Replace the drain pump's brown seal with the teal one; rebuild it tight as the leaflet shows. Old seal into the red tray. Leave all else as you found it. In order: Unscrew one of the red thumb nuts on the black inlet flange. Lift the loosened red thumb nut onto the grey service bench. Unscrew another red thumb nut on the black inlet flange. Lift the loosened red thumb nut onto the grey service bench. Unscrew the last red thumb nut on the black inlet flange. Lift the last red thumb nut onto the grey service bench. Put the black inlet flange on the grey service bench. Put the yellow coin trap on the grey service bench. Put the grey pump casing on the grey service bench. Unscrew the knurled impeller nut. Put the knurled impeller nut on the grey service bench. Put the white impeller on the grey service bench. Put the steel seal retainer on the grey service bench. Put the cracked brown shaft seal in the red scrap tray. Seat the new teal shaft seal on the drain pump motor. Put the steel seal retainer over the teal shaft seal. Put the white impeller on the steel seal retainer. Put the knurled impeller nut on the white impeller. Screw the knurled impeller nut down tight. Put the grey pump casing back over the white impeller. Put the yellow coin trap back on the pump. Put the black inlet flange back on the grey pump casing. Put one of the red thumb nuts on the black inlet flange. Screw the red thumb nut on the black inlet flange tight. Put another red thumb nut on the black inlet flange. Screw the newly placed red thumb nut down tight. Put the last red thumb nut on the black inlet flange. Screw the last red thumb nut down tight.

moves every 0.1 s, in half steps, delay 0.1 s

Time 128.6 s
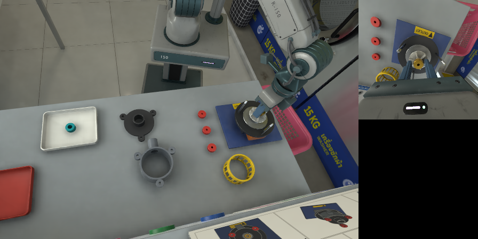C562 R580634329501600500584499555033e530541392

R500502500500570500500
R500500500500602500500
R500498500500614500500
R500500500502614500500
R500500500502614500500
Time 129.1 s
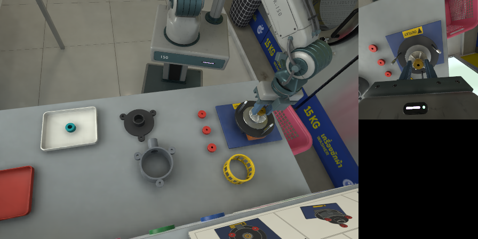C562 R580634329501600500600499493033e533540395

R500500500502614500500
R500500502500614500500
R500500500500614500500
R500500500502614500500
R500500500502614500500
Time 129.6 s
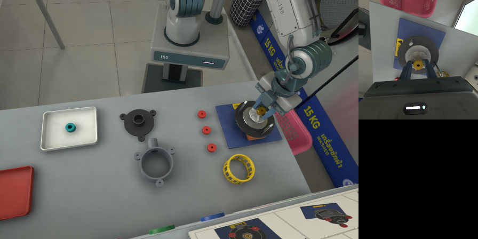C562 R580634329501600500544499410033e538539398

R500500500502614500500
R500498502502614500500
R500500500502614502500
R500500500500614502500
R500500500500614500500
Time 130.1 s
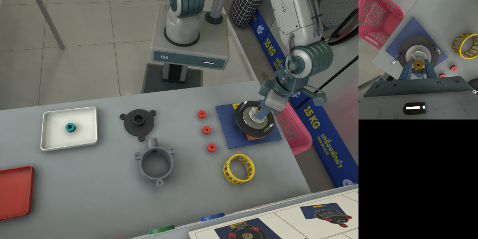C562 R580634329501600501444501417033e543539400

R500500502500614500500
R500500500502614500500
R500500500502612500500
R500500500500614500500
R500500500500614500500
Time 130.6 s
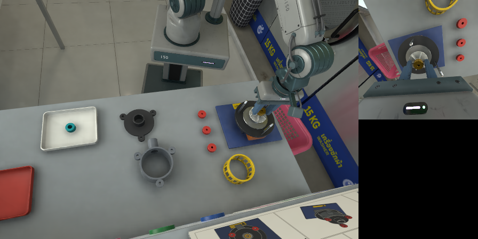C562 R580634329501600501400501506033e548539402

R500500500500614500500e526504512
R498500500500614500500
R500500502502614500500
R500500500502614500500
R500500498500614500500
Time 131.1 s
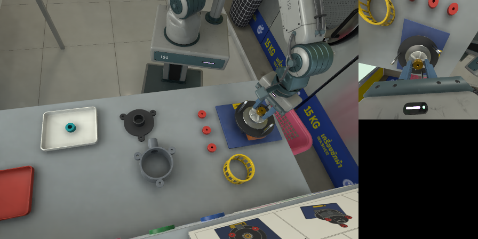C562 R580634329501600500456500590033e554540405

R500500500500614500500
R498500502500614500500
R498500500502614500500
R500500500502614500500
R500500500502604502500
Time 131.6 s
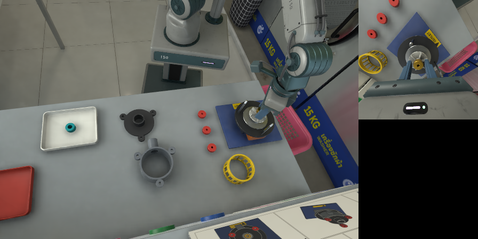C562 R580634329501600500555499583033e560541408

R500500502500586502500e530510511
R500500500500562500500
R500502500500538500500
R500500500500518500500e513506505
hold
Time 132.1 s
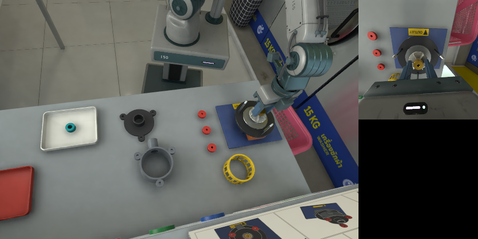C562 R580634329501600500596499527033e567544410

R500500500
hold
R498500500500500500467
hold
hold
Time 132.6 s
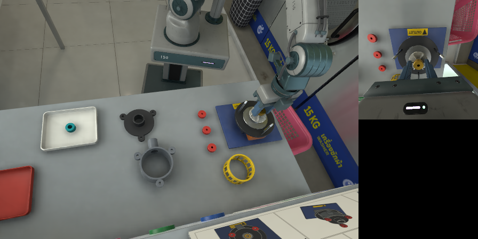C562 R580634329501600500597499526026e567544410

hold
R500496500
R500492500e505502503
R500488500500474500500e507502506
R500488500500430500500e492494500
R500488500498398500500e475488494
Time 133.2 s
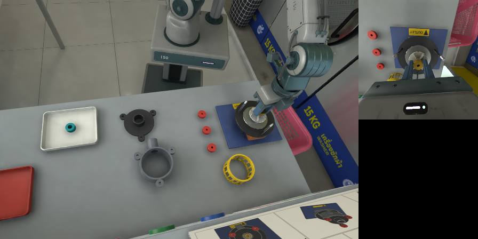C562 R580634329501600501592499539025e568545411

R500488500498388498500e461482489
R500488500498386498500e460482489
R500488500498386498500
R500488500498386498500
R500488500498386498500
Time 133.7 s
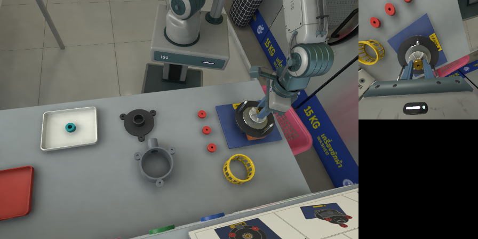C562 R580634329500600500514500599025e560541408

R500488500498386498500
R500488500498386498500
R500488500500386498500
R500488500500386500500
R500488500498386498500
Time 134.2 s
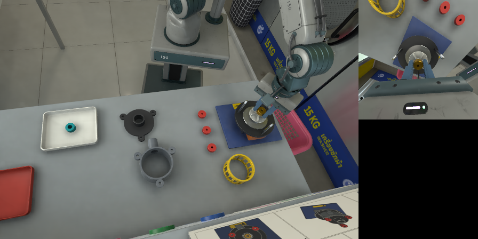C562 R580634329501600501422500562025e553540405

R500488500498386498500
R500488500498386500500
R500488500498386500500
R500488500498386498500
R500488500498386498500
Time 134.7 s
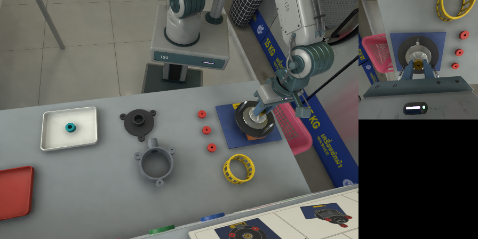C562 R580634329500600501407501463025e548539402

R500488500498386498500e484498498
R500488500498386500500
R500488500498386500500
R500488500498386498500
R500488500498386498500
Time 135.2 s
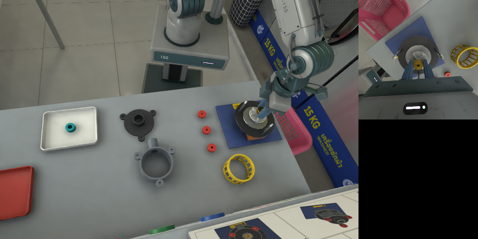C562 R580634329501600501495501400025e542539400

R500488500498386500500
R500488500498384500500
R500488500498386498500
R500488500498386498500
R500488500498386500500
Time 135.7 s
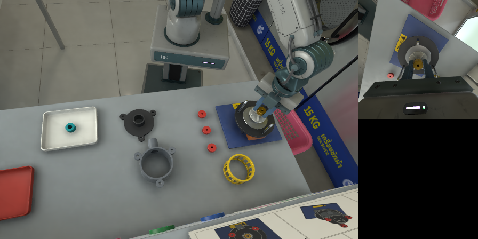C562 R580634329501600501584500446025e537539397

R500488500498386500500
R500488500498386498500
R500502500500394500500e486502491
R500506502500412500500
R500502502500440500500
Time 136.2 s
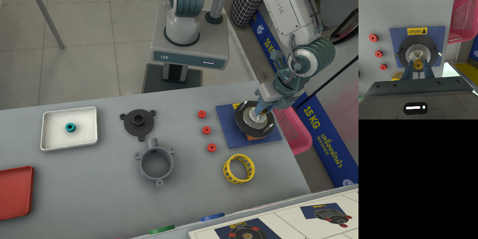C562 R580633329501600500592499538025e532540395

R498500502500472500500
hold
hold
hold
R500500500502494500500e492506492
R500500500500490500500e482508488
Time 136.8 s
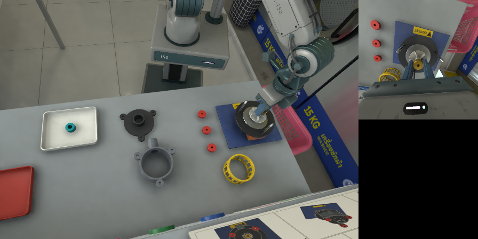C562 R580633329501600500587499550025e531540394

R498500500500492500500e486504491
Re495500497
hold
hold
R500496500
hold
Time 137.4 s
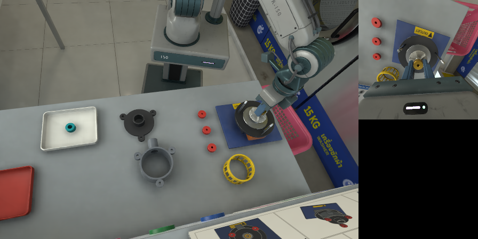C562 R580633329501600500584499554025e529541393

hold
R500498500
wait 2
R500484500
R500468500
R500454502e490494510
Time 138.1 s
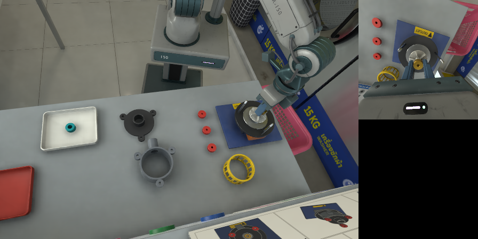C562 R580630329501600500584499554025e529540394

R498448502500506500500e487492511
R480454508500536500500e490484526
R465462519500568500500
R449474527502590500500
R439484531502598500500
